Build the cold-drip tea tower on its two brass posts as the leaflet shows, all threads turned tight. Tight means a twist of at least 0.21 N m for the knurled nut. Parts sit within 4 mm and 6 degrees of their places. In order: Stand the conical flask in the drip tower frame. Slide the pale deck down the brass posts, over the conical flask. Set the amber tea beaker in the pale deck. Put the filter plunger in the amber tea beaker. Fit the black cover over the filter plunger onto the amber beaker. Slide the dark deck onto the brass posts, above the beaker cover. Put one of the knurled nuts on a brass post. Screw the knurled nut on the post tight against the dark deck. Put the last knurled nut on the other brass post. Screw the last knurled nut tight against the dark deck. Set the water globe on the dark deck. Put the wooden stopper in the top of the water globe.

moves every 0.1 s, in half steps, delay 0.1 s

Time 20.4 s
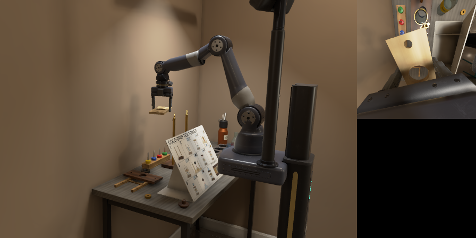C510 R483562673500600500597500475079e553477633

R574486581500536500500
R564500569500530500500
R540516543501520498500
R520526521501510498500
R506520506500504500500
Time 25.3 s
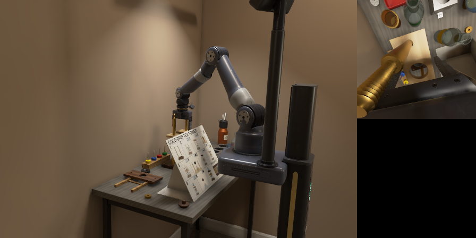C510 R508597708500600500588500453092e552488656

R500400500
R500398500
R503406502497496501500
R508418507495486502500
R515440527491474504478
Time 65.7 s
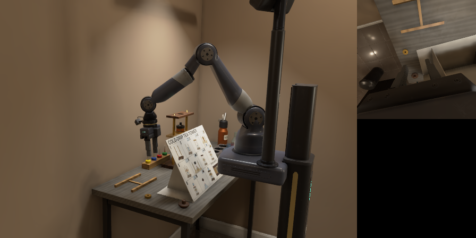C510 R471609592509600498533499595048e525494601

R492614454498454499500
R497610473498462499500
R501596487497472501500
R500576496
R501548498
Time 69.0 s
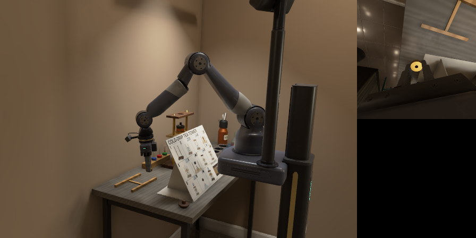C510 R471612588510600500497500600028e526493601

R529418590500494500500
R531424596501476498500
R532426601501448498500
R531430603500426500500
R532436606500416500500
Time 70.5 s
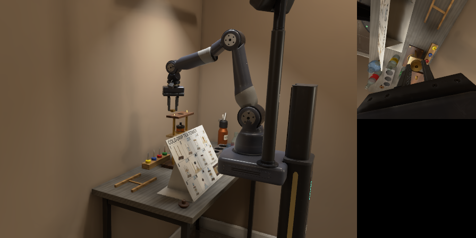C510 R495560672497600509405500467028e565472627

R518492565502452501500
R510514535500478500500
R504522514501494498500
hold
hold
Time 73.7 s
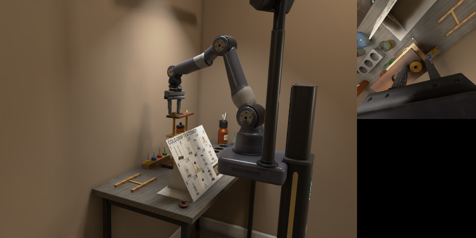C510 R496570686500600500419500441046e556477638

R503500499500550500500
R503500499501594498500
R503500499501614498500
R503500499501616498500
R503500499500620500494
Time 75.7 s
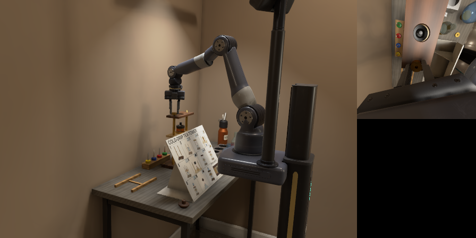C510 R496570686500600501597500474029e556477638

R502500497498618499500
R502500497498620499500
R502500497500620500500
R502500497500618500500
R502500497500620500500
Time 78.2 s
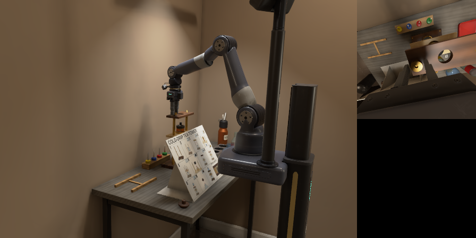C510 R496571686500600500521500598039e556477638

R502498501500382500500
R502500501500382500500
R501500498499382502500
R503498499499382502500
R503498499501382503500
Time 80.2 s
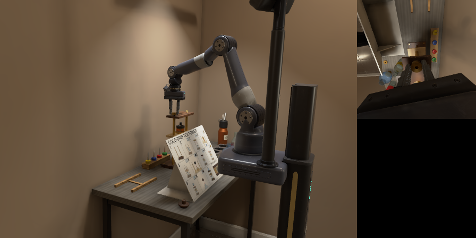C510 R496571686500600500412500548029e556477638

R504500500501618498500
R504500500501620498500
R505500498498620499500
R505500498498620499500
R505500498499618497500
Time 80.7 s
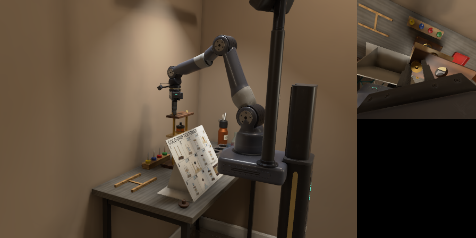C510 R496571686499600500505500600029e556477638

R506500497499618497500
R505500496498620499500
R505500496498618499500
R505500496499618497500
R505500496499620497500
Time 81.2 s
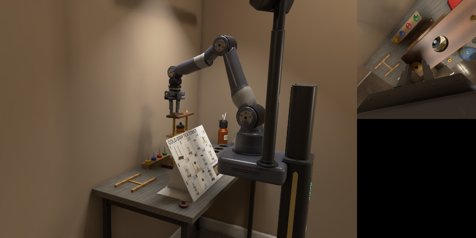C510 R496571686499600500592501540029e556477638

R502500497500618500500
R504500498500620500500
R503500499500618500500
R504500500499620497497
R504500500499618497500
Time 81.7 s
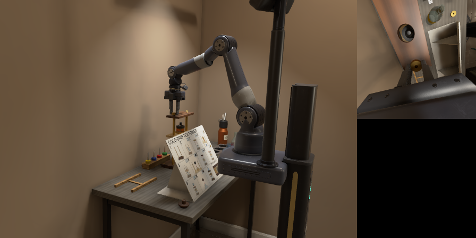C510 R496571686499600500576501435027e556477638

R505500498501618498496
R505500498501618498500
R505500498499620497500
R505500498499610497512
R506500497498568499500
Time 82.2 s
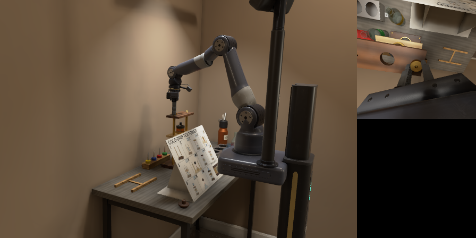C510 R496571686499600500476500403027e556477638

R504498498500516500500
R502498501500454500500
R500498500500404500500
R501500498500384500500
R501498498499382502500
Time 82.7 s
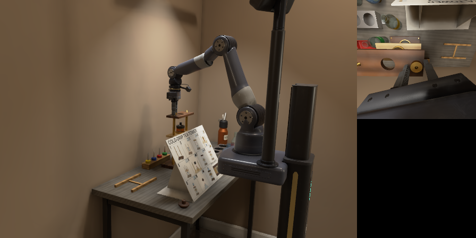C510 R496571686500600500503500400039e556477638

R502498501499382502500
R502498501499382502500
R503500499500382500500
R503500499500382500500
R501500498499380502500
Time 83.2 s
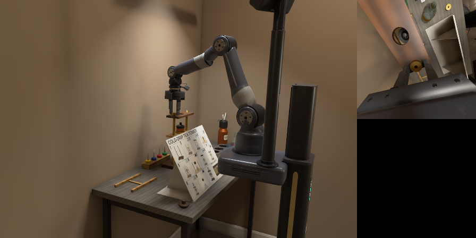C510 R496571686500600500591500458039e556477638

R500498500499382502500
R502498501499382502500
R502498501499380502500
R503500499500380500500
R503500499500382500500
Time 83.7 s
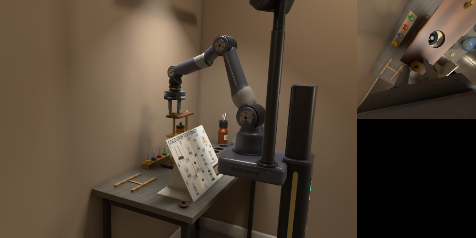C510 R496571686500600500577501563039e556477638

R501500498499382502500
R502498501499382502500
R502498501502382501500
R503498499502382501500
R501500498499382502500
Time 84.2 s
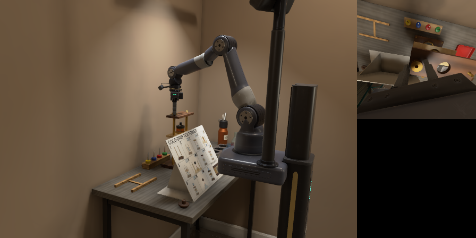C510 R496571686500600500478500598039e556477638

R500500500499382502500
R502500501500382500500
R503498499500380500500
R501498498500380500500
R501498498499382502500
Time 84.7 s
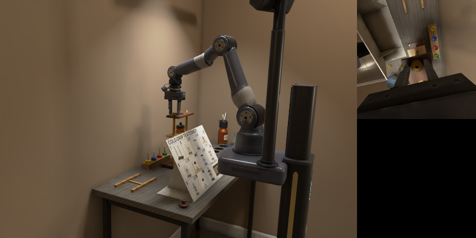C510 R496571686500600500403500523039e556477638

R502500501499382502500
R502500501499392502500
R503498499500430500500
R503498499502474501500
hold
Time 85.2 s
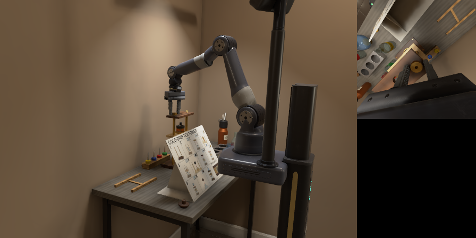C510 R496571686500600500419500441039e556477638

hold
R500500500500550500485
R500500500500600500500
R503498499500618500500
R503498499500618500500
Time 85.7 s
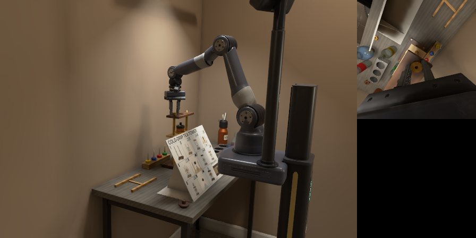C510 R496571686499600500401500484028e556477638

R503498499498620499500
R503498499499620497495
R503498499501618498500
R503498499501618498500
R504498498500618500500
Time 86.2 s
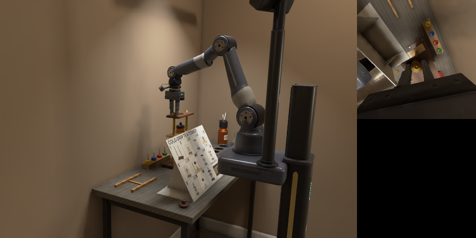C510 R496571686500600500442500581028e556477638

R504498498500618500500
R504498498500618500500
R504498498498620499500
R504498498498620499500
R504498498500620500500
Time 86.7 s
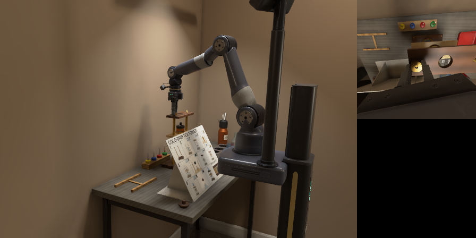C510 R496571686500600500547500588027e556477638

R504498498500620500500
R504498498498620499500
R504498498498618499500
R504498498499618497500
R504498498501618498500
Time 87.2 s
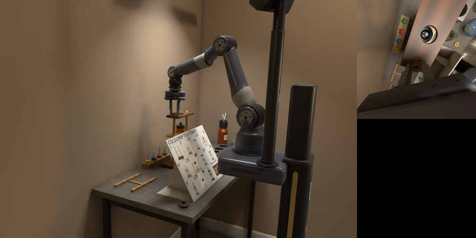C510 R496571686499600500600501496027e556477638

R504498498500618500500
R504498498500620500500
R504498498498620499500
R504498498498618499500
R504498498499620497500
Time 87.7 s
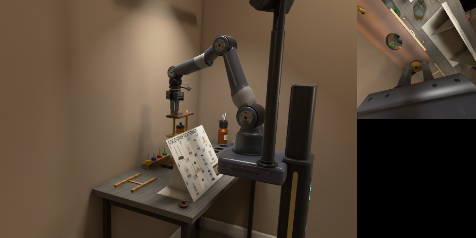C510 R496571686499600500540500409027e556477638

R504498498501618498500
R504498498501610498512
R504498498500568500500
R501498498500514500500
R500498500500454500500
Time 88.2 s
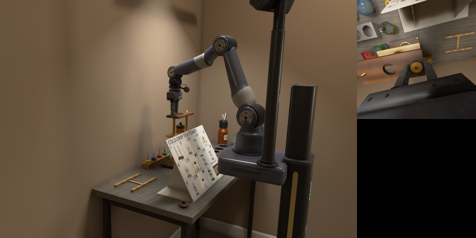C510 R496571686500600500458500409039e556477638

R500500500500406500500
R503500499499386502500
R503498499499382502500
R502498501500380500500
R502500501500382500500
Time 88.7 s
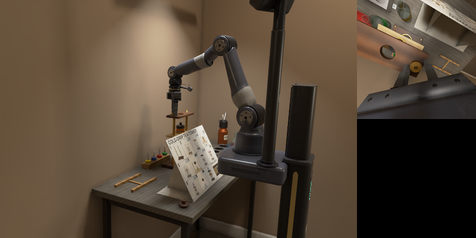C510 R496571686500600500546500411039e556477638

R501500498499382502500
R503498499499380502500
R502498501500382500500
R502498501500382500500
R501500498499382502500
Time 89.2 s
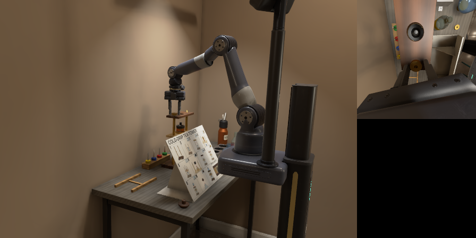C510 R496571686500600500600500502039e556477638

R503500499499382502500
R502498501500380500500
R502498501500382500500
R501500498499382502500
R501500498499382502500
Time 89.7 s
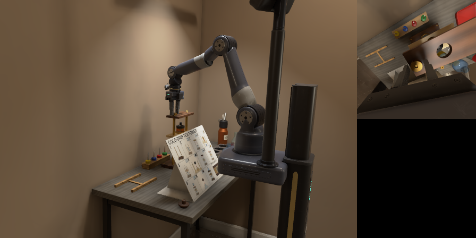C510 R496571686500600500552500585039e556477638

R503498499500382500500
R502498501500382500500
R500500500499380502500
R501500498499382502500
R503498499502382501500
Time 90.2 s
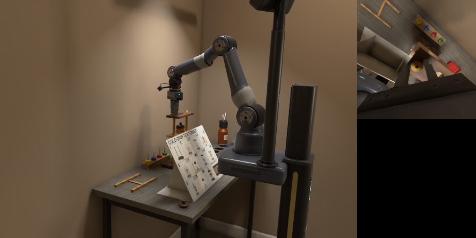C510 R496571686500600499438500578039e556477638

R502498501502382501500
R502498501499380502500
R503500499499382502500
R503500499500382500500
R501498498500390500500
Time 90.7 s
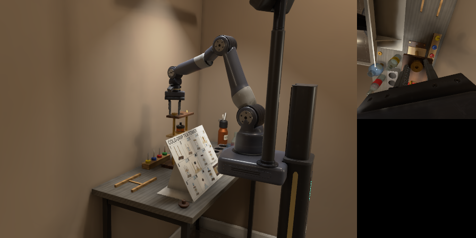C510 R496571686500600500402500479039e556477638

R500498500500430500500
hold
hold
R503500499499500502500
hold
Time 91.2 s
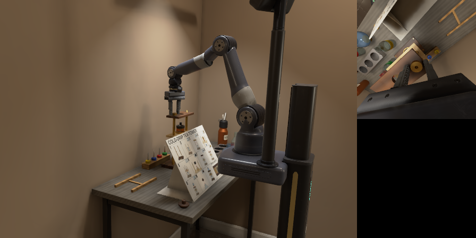C510 R496571686500600500419500441039e556477638

hold
R500498500501550498485
R500498500501600498500
R503500499500616500500
R503500499500618500500
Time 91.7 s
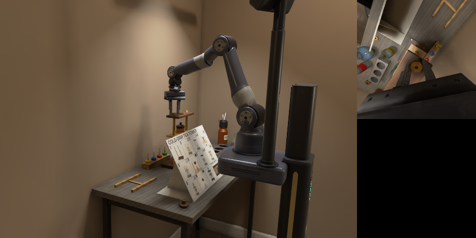C510 R496571686500600500401500484029e556477638

R503500499500618500500
R503500499501618498494
R503500499501618498500
R503500499498620499500
R504500498498620499500
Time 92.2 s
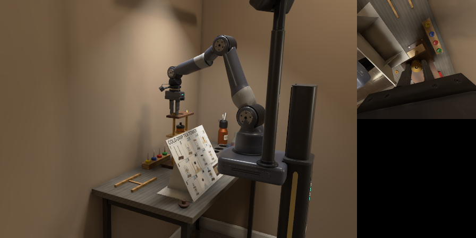C510 R496571686500600500442499581029e556477638

R504500498500620500500
R504500498499618497500
R504500498499618497500
R504500498498618499500
R504500498500618500500
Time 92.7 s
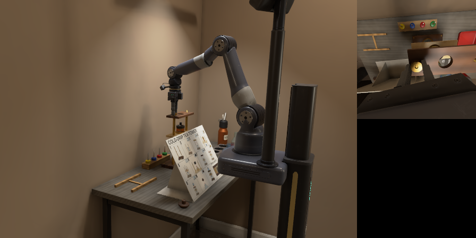C510 R496571686500600500547500588029e556477638

R504500498500620500500
R504500498500620500500
R505500496498620499500
R503500495498618499500
R502500497498618499500
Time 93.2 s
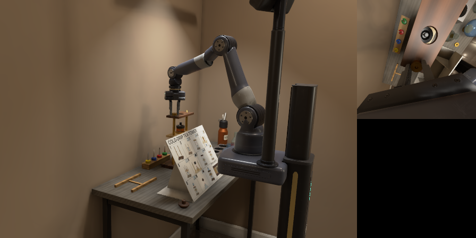C510 R496571686499600500600501496029e556477638

R502500497498618499500
R502500497499618497500
R502500497499620497500
R502500497500620500500
R502500497500618500500
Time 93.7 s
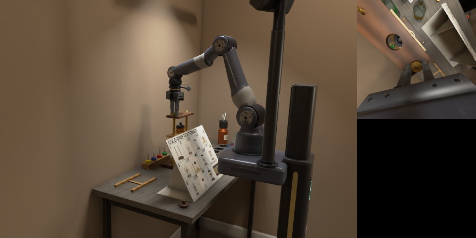C510 R496571686500600500540500409029e556477638

R502500497500618500500
R502500497500610500510
R501500498500568500500
R501498498500516500500
R500498500500456500500
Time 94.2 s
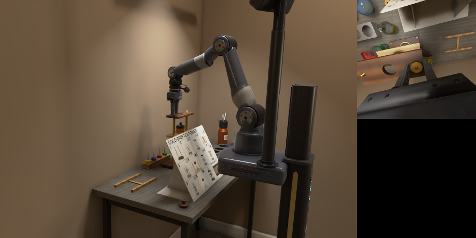C510 R496571686499600500458500409039e556477638

R503498499500408500500
R503498499500390500500
R502498501499388502500
R500500500499386502500
R502500501500386500500
